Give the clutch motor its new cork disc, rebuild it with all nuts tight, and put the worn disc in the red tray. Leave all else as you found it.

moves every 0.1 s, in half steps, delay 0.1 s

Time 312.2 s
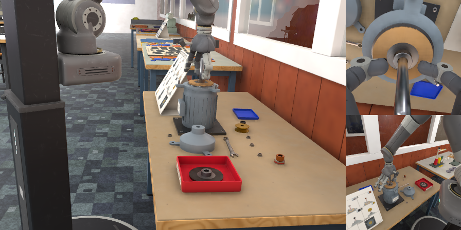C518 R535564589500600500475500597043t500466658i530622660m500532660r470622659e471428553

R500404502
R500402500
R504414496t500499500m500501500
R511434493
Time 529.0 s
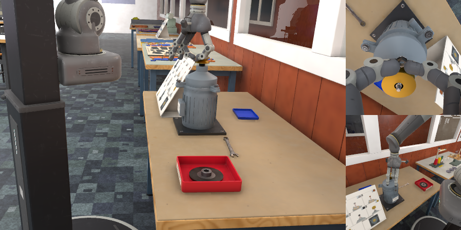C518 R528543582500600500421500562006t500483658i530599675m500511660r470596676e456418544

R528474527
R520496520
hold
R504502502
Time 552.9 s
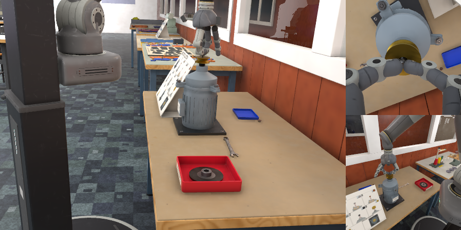C518 R535542589500600500544500590000t500487658i530606671m500510661r470606671e456424557

R500500498500598500500e481510530
R500500498500598500500
R500500500500600500500i500496502r500496502
R498500498500598500500e478520538
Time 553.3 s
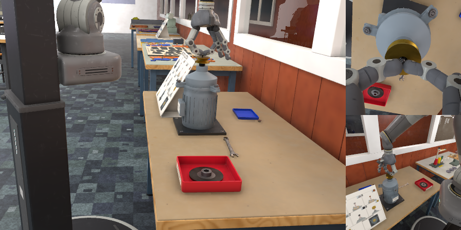C518 R535542589500600500594500534000t500487658i530598675m500510661r470598675e452426564

R498500498500598500500
R498502502498598500500
R498502500498598500500
R498502500500598500500e475536550
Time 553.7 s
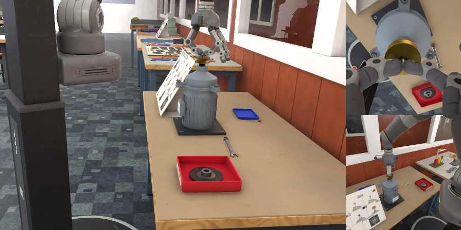C518 R535542589500600500587500451000t500486658i530595677m500510660r470595676e447431572

R498500500500598500500
R498500500500600500500
R500502502500600500500
R500502502500598500500
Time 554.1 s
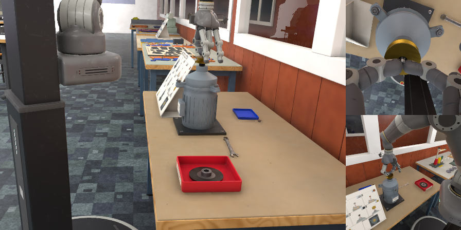C518 R535542588500600500527500404000t500486658i530595677m500510660r470595677e442440583

R498502502498598500500e483562553
R498502502498598500500
R500502502500598500500
R500502500500598500500
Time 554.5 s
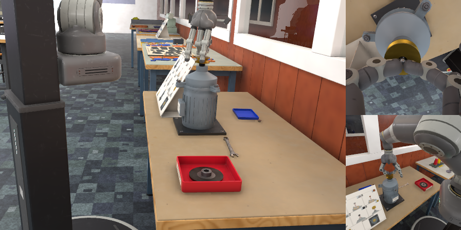C518 R534542589500600500453500412000t500487658i530595677m500510661r470595677e438453594

R500502500500576500500t500503498m500495497
Rt500501500m500500501
R502500498500490500500t500498500m500501500
R502500498500458500500t500497500m500503500
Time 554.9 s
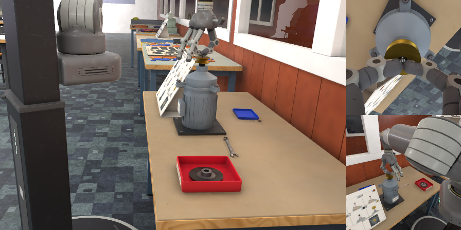C518 R534542589500600500421500438000t500487658i530595677m500510661r470595677e437463601

R500502498500434500500t500495500m500504500
R500500498500414500500t500495500i500509496m500507500r500509496
R500498498500402500500i500517491m500505500r500517491e512442459
R500498498498398500500i500518489r500518489
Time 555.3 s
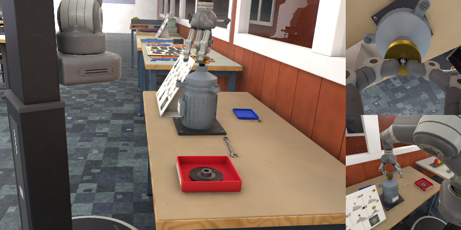C518 R535542588500600500466500406010t500482658i530599675m500515661r470599675e438453595

R500500500498398500500i500514491r500514490
R502500502500398500500i500512491m500500499r500512491
R502500500500400500500i500511491r500512491
R500498500500400500500i500508493
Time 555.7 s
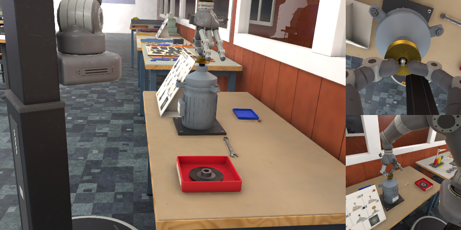C518 R535542589500600500534500406013t500481658i530616664m500517661r470616664e442441584

R500498500500400500500e521462452
R500500500500400500500r500501499
R500500500500400500500
R500498500500400500500i500501499
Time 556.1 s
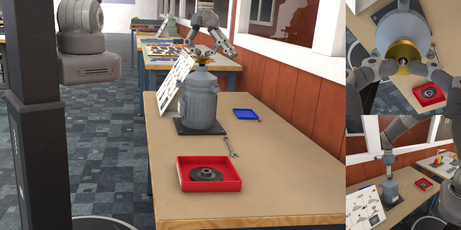C518 R535542589500600500591500458013t500481658i530624658m500517660r470624658e447432573

R500498500500400500500r500501499e522478462
R500500500500400500500
R500500500500398500500
R500500500500400502500
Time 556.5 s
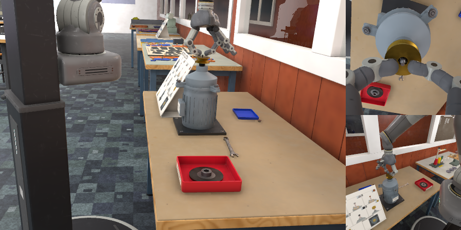C518 R535542589500600500590500543013t500481658i530625657m500517660r470625657e451426563

R500500500500400502500e516492475
R498500502500400500500
R498500500500400500500
R500498498500400500500
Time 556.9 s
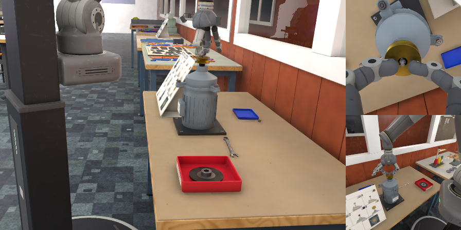C518 R535542589500600500533500594013t500481658i530625657m500517660r470625657e455424557

R502500500500422500500
R500500500500464500500
hold
hold
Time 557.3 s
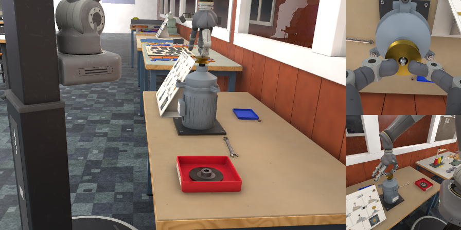C518 R535542589500600500488500599013t500481658i530625657m500517660r470625657e458422552

R500500500
Rt500505500m500495500
hold
Rt500505500
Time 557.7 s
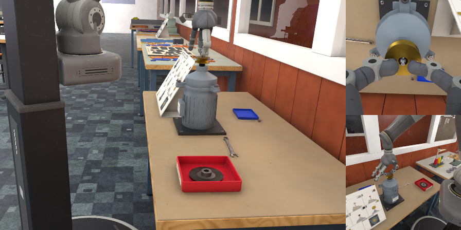C518 R535542589500600500489500599009t500482658i530625657m500515660r470625657e458422552

Rt500504500m500495500
Rt500504500m500495500
Rt500504500m500495500
R500500500500514500500t500499500m500499500
